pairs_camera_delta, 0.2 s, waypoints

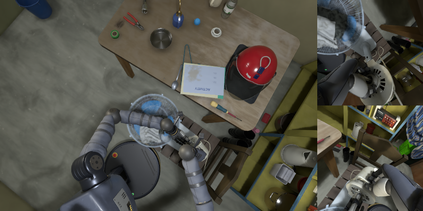R 219 246 983, -2 -11 99, 80 59 8, 0, tips 16 45 123, 21 54 126, 5 50 123, -12 48 121, -28 52 109. L 188 223 1062, 76 65 10, 13 0 -99, 29, tips 15 -24 124, 21 -67 125, 3 -69 125, -12 -63 122, -28 -65 109. Camera 1897, -1 -13 -99

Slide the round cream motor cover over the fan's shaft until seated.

R: position x=-1 y=-1 z=+1 rotation rx=+0.3 ry=-0.3 rz=-0.1 thumb thumb_x=+4 thumb_y=+34 thumb_z=-21 index index_x=-3 index_y=-29 index_z=-16 middle middle_x=+0 middle_y=-7 middle_z=-4 ring ring_x=+1 ring_y=-5 ring_z=-3 little little_x=+2 little_y=-2 little_z=-1 | L: position x=-2 y=+3 z=+0 rotation rx=-0.4 ry=+0.0 rz=+0.2 grip=-15 thumb thumb_x=+3 thumb_y=-26 thumb_z=-8 index index_x=+0 index_y=+14 index_z=-4 middle middle_x=+0 middle_y=+7 middle_z=-1 little little_x=+0 little_y=+0 little_z=+0
